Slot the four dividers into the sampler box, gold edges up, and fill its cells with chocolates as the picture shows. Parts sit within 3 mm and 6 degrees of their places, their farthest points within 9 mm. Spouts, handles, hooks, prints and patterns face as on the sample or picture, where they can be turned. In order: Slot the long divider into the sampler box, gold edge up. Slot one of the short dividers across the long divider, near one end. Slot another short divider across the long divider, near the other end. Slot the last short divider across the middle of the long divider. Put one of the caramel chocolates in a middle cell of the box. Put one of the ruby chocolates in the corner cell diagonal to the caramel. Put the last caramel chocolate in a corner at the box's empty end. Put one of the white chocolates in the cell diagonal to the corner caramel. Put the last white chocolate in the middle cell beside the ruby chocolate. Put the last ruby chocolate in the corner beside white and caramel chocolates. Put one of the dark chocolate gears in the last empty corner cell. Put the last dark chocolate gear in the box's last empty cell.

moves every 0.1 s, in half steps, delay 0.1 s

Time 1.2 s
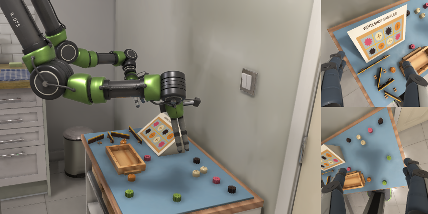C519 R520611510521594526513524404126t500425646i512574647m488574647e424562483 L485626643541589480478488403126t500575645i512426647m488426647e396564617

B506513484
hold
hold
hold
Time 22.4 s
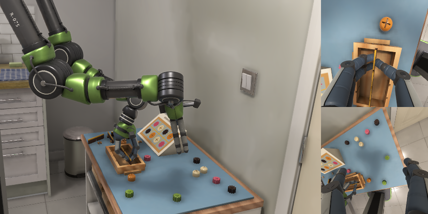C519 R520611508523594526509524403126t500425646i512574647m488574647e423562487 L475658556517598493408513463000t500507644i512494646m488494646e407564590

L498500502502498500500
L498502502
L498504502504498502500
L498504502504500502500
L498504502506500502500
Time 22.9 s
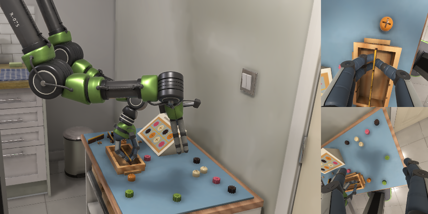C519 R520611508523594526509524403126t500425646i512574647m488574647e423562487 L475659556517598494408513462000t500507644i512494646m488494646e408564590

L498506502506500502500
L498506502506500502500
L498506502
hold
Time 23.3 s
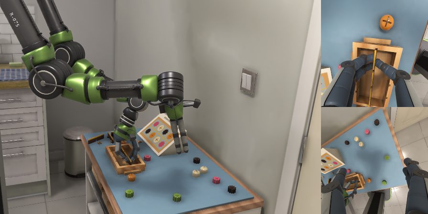C519 R520611508523594526509524403126t500425646i512574647m488574647e423562487 L476660556515599497408513462000t500507644i512494646m488494646e410563589

L496502502502500500500
Lt500476486m500522488
hold
hold
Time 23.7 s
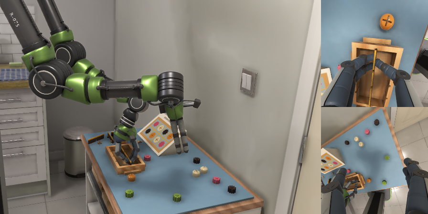C519 R520611508523594526509524403126t500425646i512574647m488574647e423562487 L475660556515599498408513463000t500507644i512494646m488494646e410563589

Lt500487494i500511495m500512495
Lt500499500i500501500m500501500
Lt500501500i500499500m500499500
Lt500502500i500498500m500498500
Lt500503499i500497499m500497499
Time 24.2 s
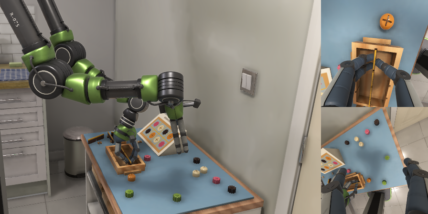C519 R520611508523594526509524403126t500425646i512574647m488574647e423562487 L475660556515599498408513463000t500509645i512492647m488492647e410563588

Lt500506500i500493500m500493500
Lt500506501m500493500
Lm500495500
hold
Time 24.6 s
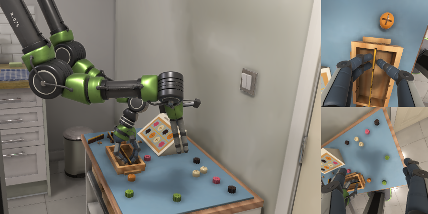C519 R520611508523594526509524403126t500425646i512574647m488574647e423562487 L475660556515599498408513463011t500514645i512486646m488486647e410563589

Lt500501500
Lt500501500
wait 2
L494498516
L487498530
L483498544
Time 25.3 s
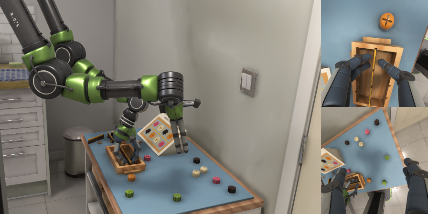C519 R520611508523594526509524403126t500425646i512574647m488574647e423562487 L475660556515599498408513463015t500517645i512484647m488484646e410563589

L479498550
L479496550
L479498550
L481498544
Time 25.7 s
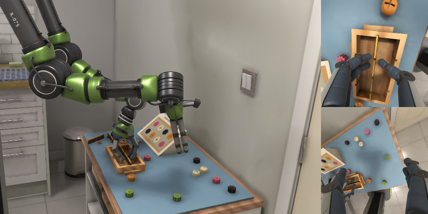C519 R520611508523594526509524403126t500425646i512574647m488574647e423562487 L472660564515599498408513463015t500517645i512484647m488484646e404566593

L485498538
hold
L494498514
hold
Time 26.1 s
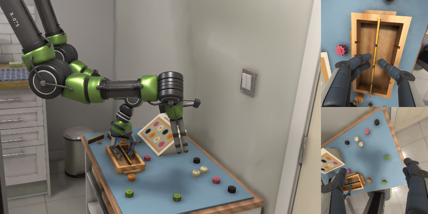C519 R520611508523594526509524403126t500425646i512574647m488574647e423562487 L470660569515599498408513463015t500517645i512484647m488484646e401567595

Lt500496500i500504500m500504500
Lt500495500i500505500
Li500505500m500504500
Lt500495500i500505500m500504500
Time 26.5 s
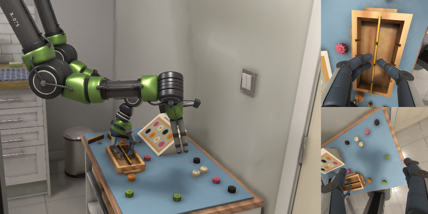C519 R520611508523594526509524403126t500425646i512574647m488574647e423562487 L470660570515599498408513463010t500514645i512487647m488486646e401567595

Lt500495500i500505500m500504500
Lt500495500i500505500m500505500
Lt500501500i500505500m500505500
Lt500501500i500500499m500505500
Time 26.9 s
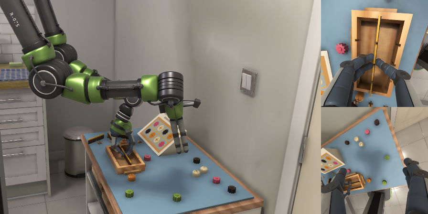C519 R520611508523594526509524403126t500425646i512574647m488574647e423562487 L470660570515599498408513463001t500509646i512492647m488491646e401567595

Lt500492497i500505497m500503498
Lt500481491i500512494m500510495
Lt500472484i500520490m500518490
Lt500472482i500522488m500521488
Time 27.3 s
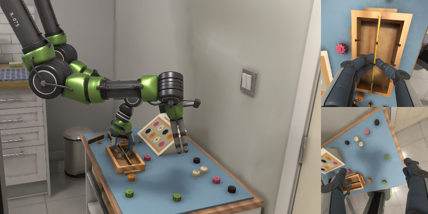C519 R520611508523594526509524403126t500425646i512574647m488574647e423562487 L470660570515599498408513463000t500508645i512493646m488493646e401567595

Lt500474483i500523488
L498502500
L498510500t500475484
L498520500
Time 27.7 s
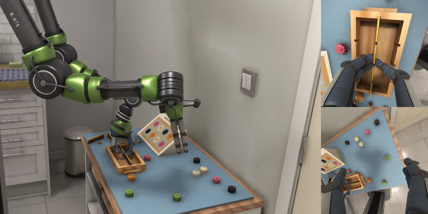C519 R520611508523594526509524403126t500425646i512574647m488574647e423562487 L470660570515599498408513463000t500506644i512493646m488493646e401567595

L498526502
L498524502
hold
hold
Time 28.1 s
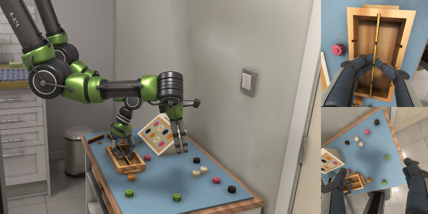C519 R520611508523594526509524403126t500425646i512574647m488574647e423562487 L470663570515599498408513463000t500506644i512493646m488493646e403566595

hold
hold
L498502500t500481490i500518492m500516492
L498500500t500493497i500506498m500506498
Lt500501500i500499500m500499500
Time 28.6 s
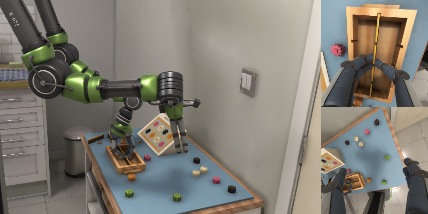C519 R520611508523594526509524403126t500425646i512574647m488574647e423562487 L470663570515599498408513463000t500506644i512493646m488493646e403566595

Lt500502500i500498500m500498500
Lt500503500i500497500m500497500
Lt500504500i500496500m500496500
Lt500507500i500494500m500494500
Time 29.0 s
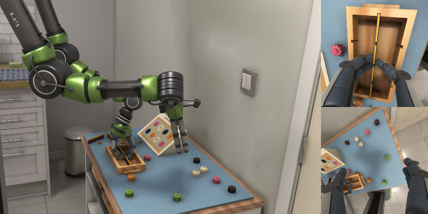C519 R520611508523594526509524403126t500425646i512574647m488574647e423562487 L470664570515599498408513463002t500509645i512490647m488490646e403566595

hold
Lt500504501
L498492502
L498474502
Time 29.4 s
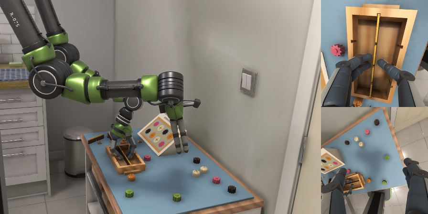C519 R520611508523594526509524403126t500425646i512574647m488574647e423562487 L470664570515599498408513463014t500516645i512485647m488485646e403566595

L496458506500496500500
L494458522500484500500
L491466542500470502500
L485478572498460502500
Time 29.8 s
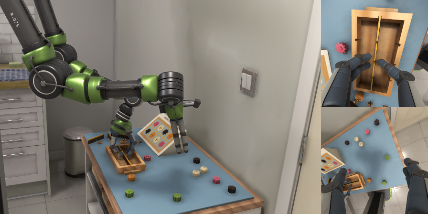C519 R520611508523594526509524403126t500425646i512574647m488574647e423562487 L470659571515599499409513461015t500517646i512484647m488484646e400567596

L482484598498454502500
L478488620500454502500
L475492632500454502500
L473494637500456502500
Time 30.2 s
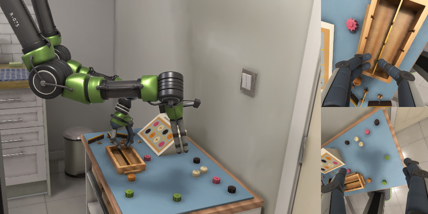C519 R520611508523594526509524403126t500425646i512574647m488574647e423562487 L467656584514599501420512440015t500517646i512484647m488484646e392569600

L473496639502456500500
L473500639502456500500
L473502635502456500500
L473504629502456500500
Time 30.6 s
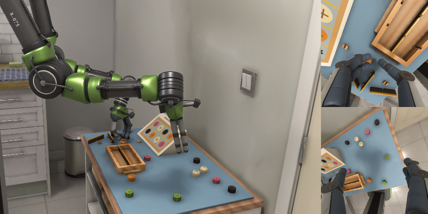C519 R520611508523594526509524403126t500425646i512574647m488574647e423562487 L464655606513599504437511423015t500517646i512484647m488484646e387570604

L476506616502458500500
L480508594502462500500
L487508572502466500500
L491506548502474500500
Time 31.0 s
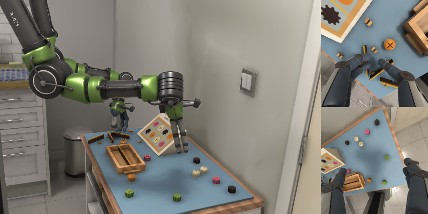C519 R520611508523594526509524403126t500425646i512574647m488574647e423562487 L459656627511599507459511409015t500517646i512484647m488484646e386570607

L493504530502480500500
hold
hold
hold
